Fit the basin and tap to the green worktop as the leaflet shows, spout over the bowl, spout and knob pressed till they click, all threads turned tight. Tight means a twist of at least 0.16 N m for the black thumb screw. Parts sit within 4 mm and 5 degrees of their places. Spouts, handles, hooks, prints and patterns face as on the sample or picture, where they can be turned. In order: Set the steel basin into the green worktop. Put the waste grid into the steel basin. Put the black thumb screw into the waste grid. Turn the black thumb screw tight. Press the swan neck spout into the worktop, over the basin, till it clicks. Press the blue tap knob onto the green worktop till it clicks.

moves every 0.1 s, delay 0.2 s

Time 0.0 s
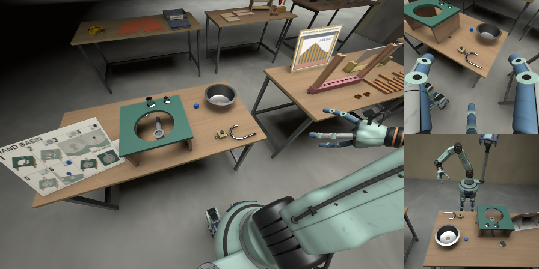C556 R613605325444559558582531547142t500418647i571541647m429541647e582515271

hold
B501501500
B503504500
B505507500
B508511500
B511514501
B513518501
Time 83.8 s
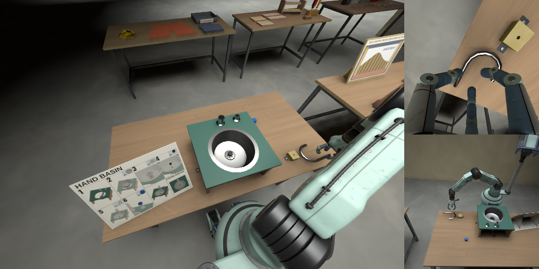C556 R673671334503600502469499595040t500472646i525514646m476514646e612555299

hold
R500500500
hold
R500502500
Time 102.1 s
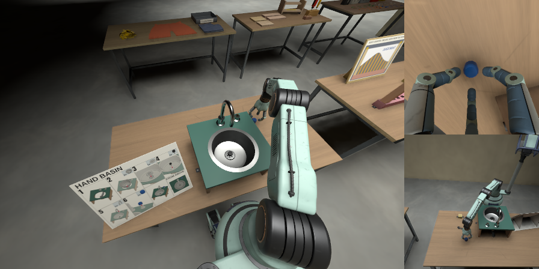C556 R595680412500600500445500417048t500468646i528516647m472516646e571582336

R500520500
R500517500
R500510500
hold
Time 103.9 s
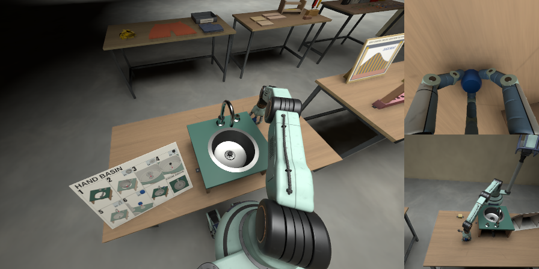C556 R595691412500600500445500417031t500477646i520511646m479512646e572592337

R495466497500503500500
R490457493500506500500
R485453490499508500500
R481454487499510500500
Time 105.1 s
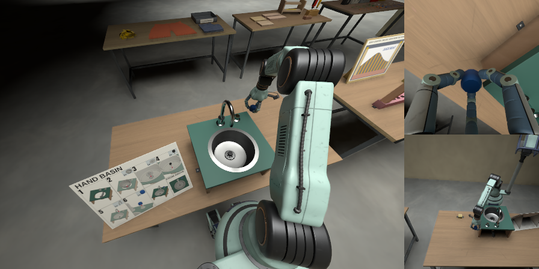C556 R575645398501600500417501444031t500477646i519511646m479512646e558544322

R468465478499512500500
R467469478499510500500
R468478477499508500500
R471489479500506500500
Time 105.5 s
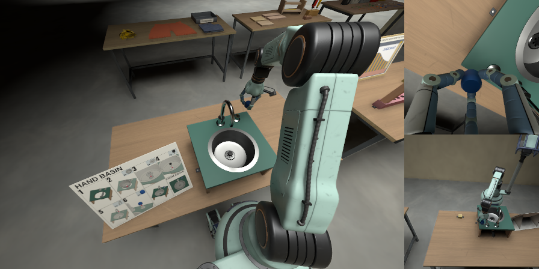C556 R561629388500600500407500463031t500477646i519511646m479512646e551530310

R482503488
R493513496
R500511500
hold
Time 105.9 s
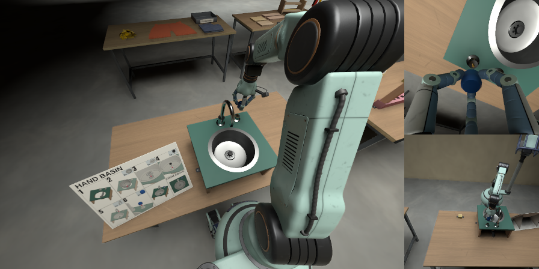C556 R549623380501600501404501472031t500477646i519511646m479512646e546523302

R500500500
hold
R500502500
R501509499
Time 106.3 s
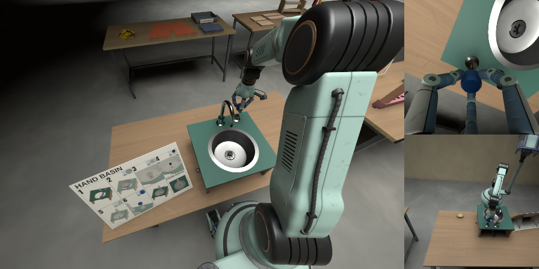C556 R549626380500600500404500472031t500477646i519511646m479512646e546524303

R501516498
R501518498
R500517498500501500500
R499512499
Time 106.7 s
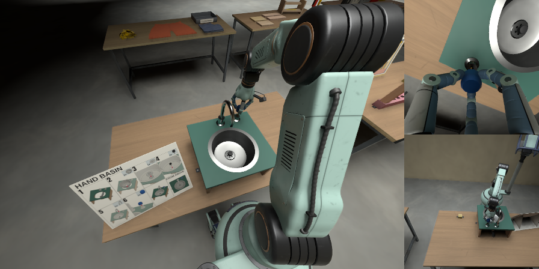C556 R549630379500600500404500472031t500477646i519511646m479512646e546525304

R499507500
R499504501
R499503501i478486487m523488487
R499504501
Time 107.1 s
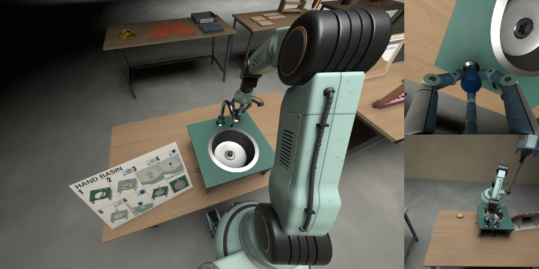C556 R549636379500600500404500473031t500477646i519511646m479512646e546526306

R500505500
hold
hold
hold
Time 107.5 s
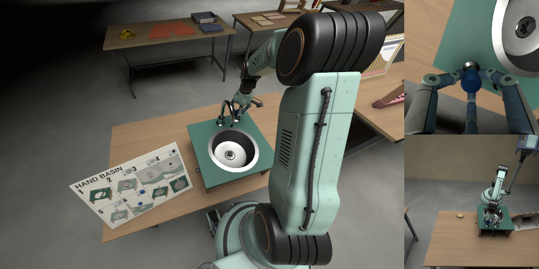C556 R549637379500600500404500473030t500476646i520511646m479512646e546527307

R500503500t500526485i468481478m532482478
R500507500t500529483i465479474m535480474
R500508500t500529483
R500508500
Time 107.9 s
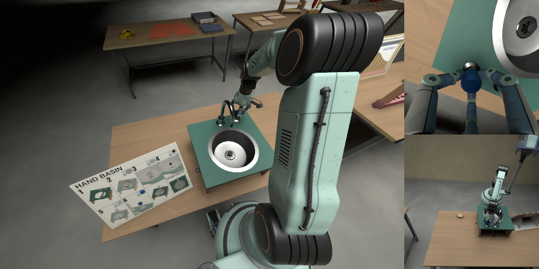C556 R549639379500600500404500473030t500477645i520511646m480512646e546527307

R500511500i465479473
R500514500
R499516500i464479472
R499518500
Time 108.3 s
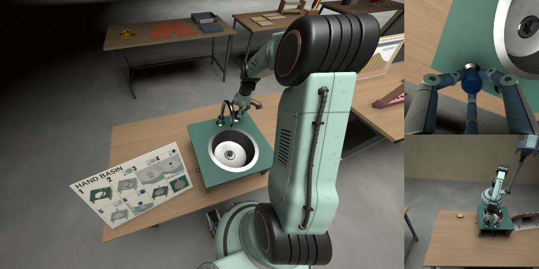C556 R549640380500600501404500473029t500478645i520511646m480513645e546528309

R500518500
Rt500528485i464480474
hold
hold
R500512500
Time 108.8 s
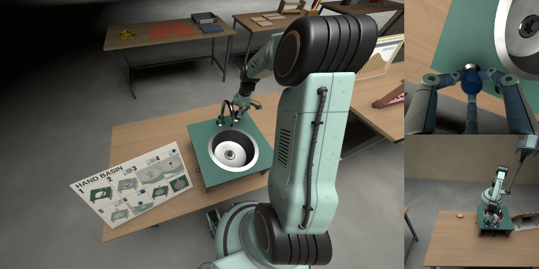C556 R549640381500600501404501473029t500478644i520511644m481512644e546528310

R500506500
R500502500
R500498500
R500497500
hold
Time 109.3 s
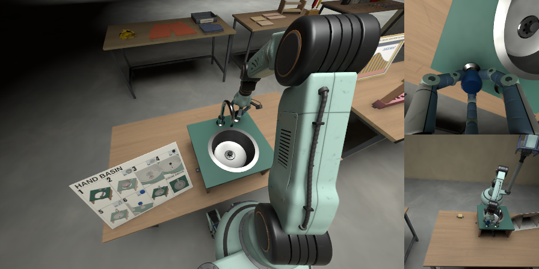C556 R549640380500600500404500473030t500477645i520511645m480512645e546528308

hold
Rt500515493i480489489m519489490
Rt500500499i499500500m501500500
Rt500498500i502501500m498501500
R500499500t500496500i503502500m497502500
Rt500490501i510506500m491505500
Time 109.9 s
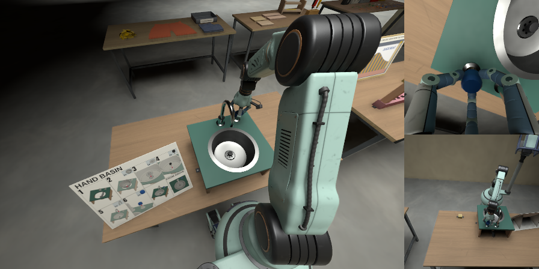C556 R549639379500600500404500473033t500476645i521512646m479513646e546528308

Rt500487501i512507500m489506501
Rt500491501i509505500m492504501
hold
Ri501501500m498500500
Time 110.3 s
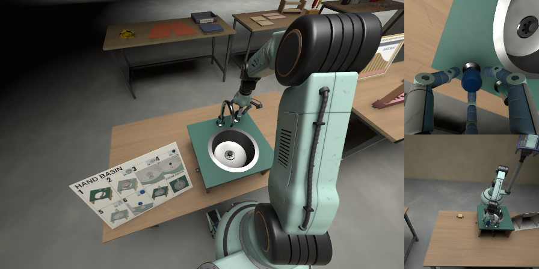C556 R549639380500600500404500473055t500465646i531518646m470518646e546528308

hold
R500496500t500499500
R500487500
R502476499501500500500
R505467497503500500500
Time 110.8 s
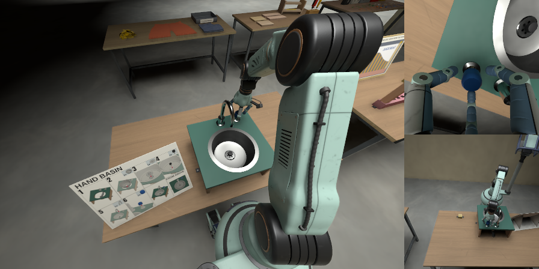C556 R549638380500600500404500473060t500462646i533519646m467519646e546528307

R511463494508500500500
R517466490513500500500
R521469488515500500500
R522470488516500500500
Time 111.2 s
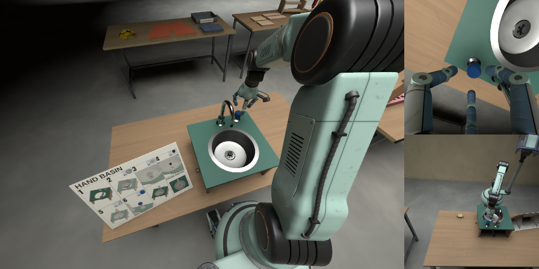C556 R552623378500600509404503473060t500462646i533519646m467519646e546521298

R519474490514500500500
R514481493510500499500
R508489497506500499500
R503496499
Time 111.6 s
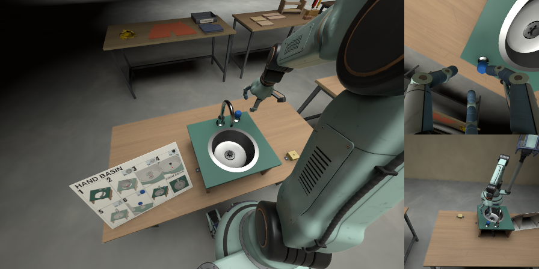C556 R561611374500595531404509474060t500462646i533519646m467519646e548511281

hold
R500501500
hold
hold
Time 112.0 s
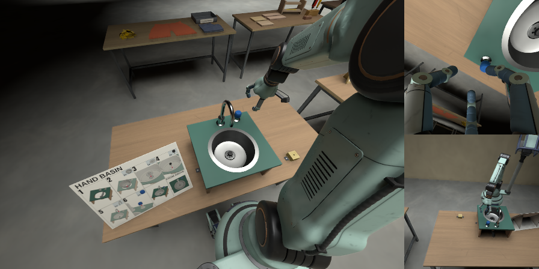C556 R562609373501594534404510474060t500462646i533519646m467519646e548510276

R500500500
hold
hold
hold
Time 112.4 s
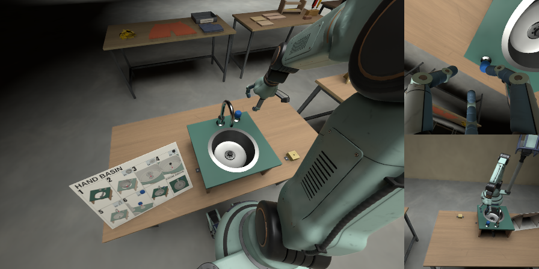C556 R562609373501594534404510474060t500462646i533519646m467519646e548510276

hold
